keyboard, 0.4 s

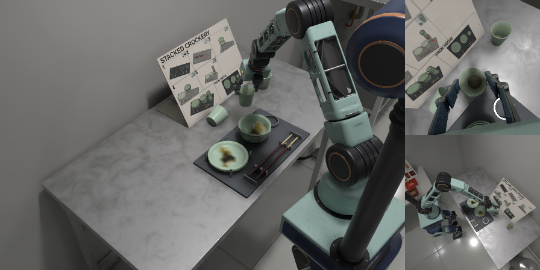R 161 920 1241, -10 90 43, 97 0 24, 68. Base. Camera 1041, -1 69 73, 100 2 0

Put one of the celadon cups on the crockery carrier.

> d65 r1 s60 e10 x10
